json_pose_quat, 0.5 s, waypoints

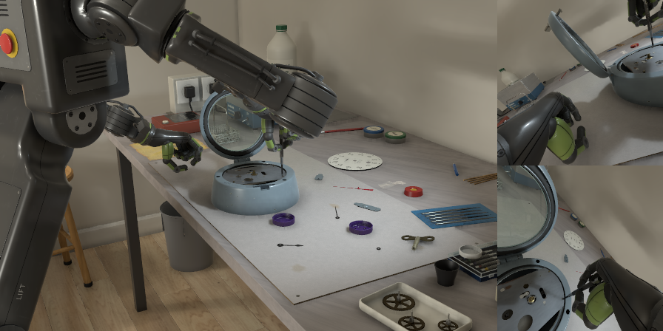R 461 -211 120, 8 -6 -100, 99 -14 9, 0, tips 18 36 106, 20 53 108, 7 45 62, -10 43 56, -22 42 51. L 450 78 26, 22 -29 -93, -91 29 -31, 3, tips 17 -34 107, 18 -60 107, 6 -43 74, -10 -40 66, -21 -39 59. Base. Camera -620 -997 554, 73 60 -33, 62 -78 -4
{"right": {"position": [0.461, -0.211, 0.120], "rotation": [0.049, 0.754, 0.655, 0.010], "gripper": 0.000, "thumb": [0.018, 0.036, 0.106], "index": [0.020, 0.053, 0.108], "middle": [0.007, 0.045, 0.062], "ring": [-0.010, 0.043, 0.056], "little": [-0.022, 0.042, 0.051]}, "left": {"position": [0.450, 0.078, 0.026], "rotation": [0.007, -0.566, 0.803, -0.187], "gripper": 0.003, "thumb": [0.017, -0.034, 0.107], "index": [0.018, -0.060, 0.107], "middle": [0.006, -0.043, 0.074], "ring": [-0.010, -0.040, 0.066], "little": [-0.021, -0.039, 0.059]}, "base": [0.000, 0.000, 0.000]}

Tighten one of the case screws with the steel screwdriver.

{"right": {"position": [0.460, -0.213, 0.118], "rotation": [0.050, 0.827, 0.560, 0.003], "thumb": [0.020, 0.048, 0.100], "index": [0.021, 0.041, 0.100], "ring": [-0.010, 0.043, 0.055], "little": [-0.021, 0.042, 0.051]}, "left": {"middle": [0.006, -0.043, 0.073]}}
